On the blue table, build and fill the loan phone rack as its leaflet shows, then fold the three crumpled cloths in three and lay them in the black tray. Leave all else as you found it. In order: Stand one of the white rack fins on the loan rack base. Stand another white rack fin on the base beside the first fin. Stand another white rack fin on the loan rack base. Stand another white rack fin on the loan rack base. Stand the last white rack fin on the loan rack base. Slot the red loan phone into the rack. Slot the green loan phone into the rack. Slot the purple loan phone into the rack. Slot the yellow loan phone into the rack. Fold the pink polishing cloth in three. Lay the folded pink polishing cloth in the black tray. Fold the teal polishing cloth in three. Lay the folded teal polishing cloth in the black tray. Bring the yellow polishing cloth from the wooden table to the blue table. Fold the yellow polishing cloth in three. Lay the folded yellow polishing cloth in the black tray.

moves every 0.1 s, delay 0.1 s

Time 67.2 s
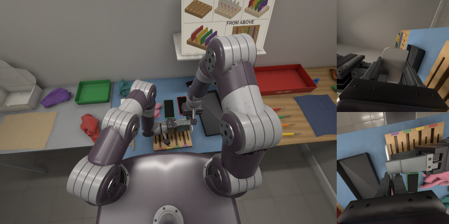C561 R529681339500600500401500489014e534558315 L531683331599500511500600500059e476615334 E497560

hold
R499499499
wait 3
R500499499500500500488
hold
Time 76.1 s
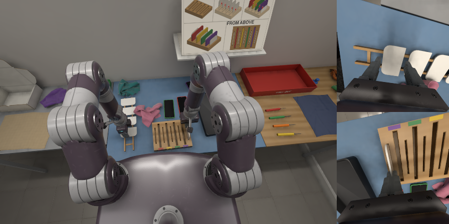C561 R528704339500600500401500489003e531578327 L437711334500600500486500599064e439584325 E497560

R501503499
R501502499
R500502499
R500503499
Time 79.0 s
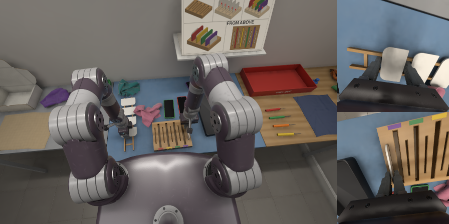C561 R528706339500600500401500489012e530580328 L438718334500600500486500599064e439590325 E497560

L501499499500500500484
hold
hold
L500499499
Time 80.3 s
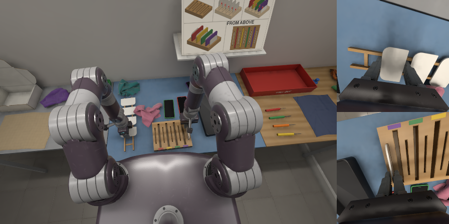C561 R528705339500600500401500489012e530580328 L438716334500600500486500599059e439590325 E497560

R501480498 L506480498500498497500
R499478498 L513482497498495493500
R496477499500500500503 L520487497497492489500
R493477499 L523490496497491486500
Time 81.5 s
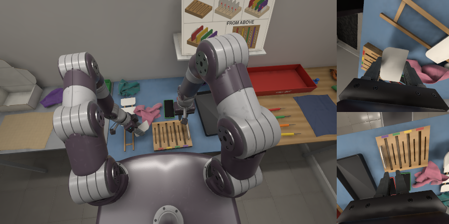C561 R518676338500600500401500489018e528556312 L463700332548587497459526587059e435580329 E497560

R495488498500500500503 L520493496491492487500
R498494499 L520493497490492487500
L519493497489492488500
L519493497490492488500
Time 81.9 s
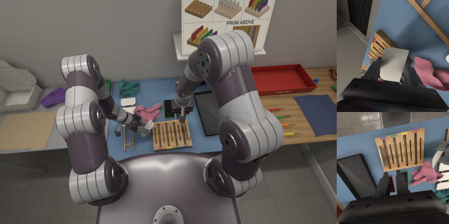C561 R516672338500600500401500489021e527552308 L471697331564576492455546576059e435583331 E497560

L519493497490492488500
L519493497490492488500
L519493498490492488500
L518493498490492488500
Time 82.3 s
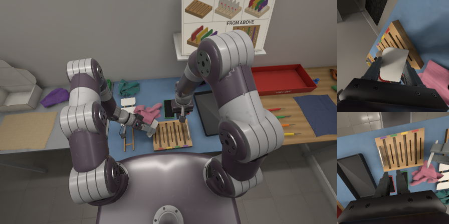C561 R516672338500600500401500489021e527552308 L480694330578562489456565562059e435588333 E497560

L518493498490492488500
L518492498490492487500
L518492498490492488500
L518492498490492488500
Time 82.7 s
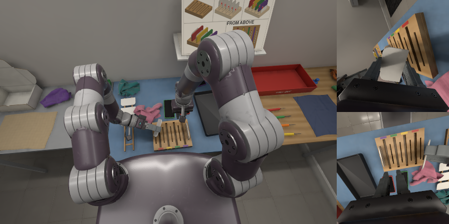C561 R516672338500600500401500489021e527552308 L487691329589545491463581545059e435595334 E497560

L518492498490492488500
L518492499490492488500
L518493499490492488500
L517493499490492488500
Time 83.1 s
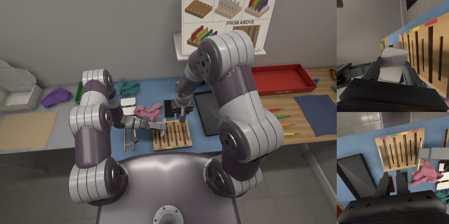C561 R516672338500600500401500489021e527552308 L495688329596528496474593527059e438602336 E497560

L517492499490492488500
L517492498490492488500
L516492499491492488500
L518493500492493489500
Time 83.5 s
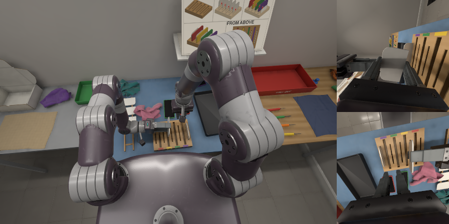C561 R516672338500600500401500489021e527552308 L503685329599510505489599510059e443610337 E497560

L521495500493494491500
L525497501495496495500
L528498501
L523498501
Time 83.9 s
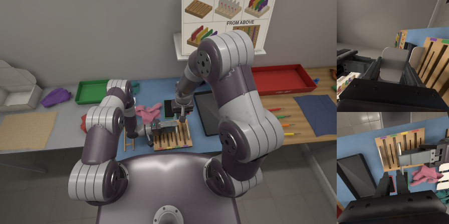C561 R516672338500600500401500489021e527552308 L513683330599500511500600500059e453615337 E497560

L515499501500500499500
L507500500
L502499499
hold
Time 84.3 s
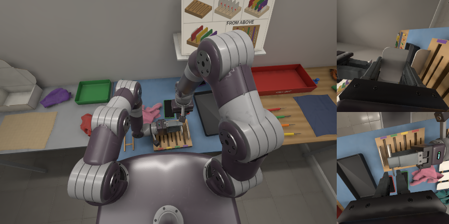C561 R516672338500600500401500489021e527552308 L518683330599500511501600500059e461616336 E497560

hold
R500502499
R500506499500500500497
R499510499
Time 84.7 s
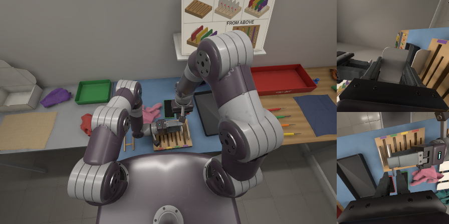C561 R516673338500600500401500489020e527552309 L518683330599500511500600500059e462616336 E497560

R499513499500500500496
R500513499
R501513499
R500510499
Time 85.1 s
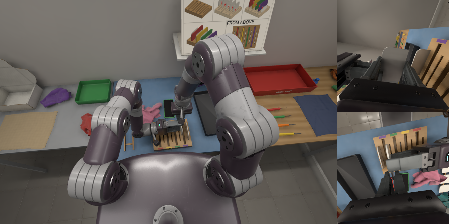C561 R516678338500600500401500489014e526556312 L518683330599500511500600500059e462616336 E497560

R500507499
R500504499
hold
hold
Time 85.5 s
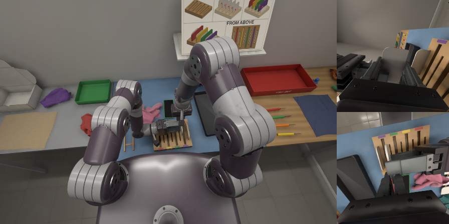C561 R516681338500600500401500489014e525559314 L518683330599500511500600500059e462616336 E497560

hold
R500499499501500500486
hold
hold
hold
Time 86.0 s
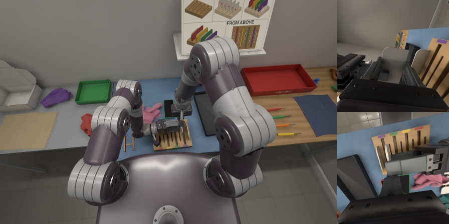C561 R516681338501600501401501489003e525559314 L518683330599500511500600500059e462616336 E497560

hold
hold
L500499499500500500513
hold
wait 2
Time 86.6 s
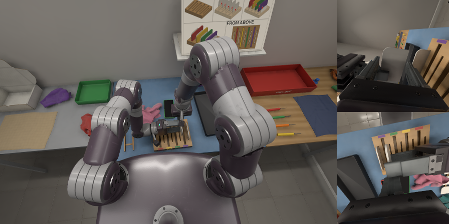C561 R516681338500600501401500489003e525559314 L518683330599500511500600500072e462615336 E497560

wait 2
L495500499
L490500498
L482499497
L477499496500500501500
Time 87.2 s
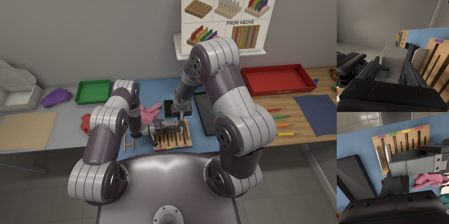C561 R516681338500600501401500489003e525559314 L515683330599500511500600500072e459616336 E497560

L477501497502501503500
R500501499 L481502498505503506500
R501506499 L485502500508506509500
R501512499 L488503501509507512500
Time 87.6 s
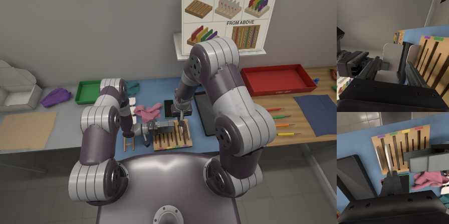C561 R516682338500600501401500489003e525559314 L506684329599506509494600505072e448614337 E497560

R500517499 L490504502510507513500
R500519499 L490503502510507513500
R500520499 L490503502510507513500
R501520499 L489504502510507513500
